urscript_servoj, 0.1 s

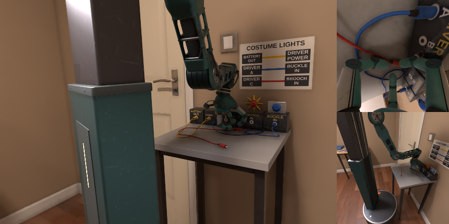R joints -27 20 78 10 -110 40, 485 181 23, 42 -7 -90, 89 -17 43, 32, tips 0 -21 137, 22 13 138, -23 13 139. Torso joints 731. Base. Camera -265 -487 273, 52 84 -18, 84 -54 -5
servoj([-0.4644, 0.3532, 1.3684, 0.1693, -1.9196, 0.6923])
rq_move(200)
set_thumb([0.000, -0.021, 0.137])
set_index([0.022, 0.013, 0.138])
set_middle([-0.023, 0.013, 0.139])
set_torso([0.731])
set_base([0.000, 0.000, 0.0000])

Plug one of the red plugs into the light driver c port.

servoj([-0.4798, 0.3313, 1.4675, 0.1455, -1.9597, 0.7096])
rq_move(199)
set_thumb([0.000, -0.024, 0.136])
set_index([0.021, 0.013, 0.137])
set_middle([-0.021, 0.013, 0.137])
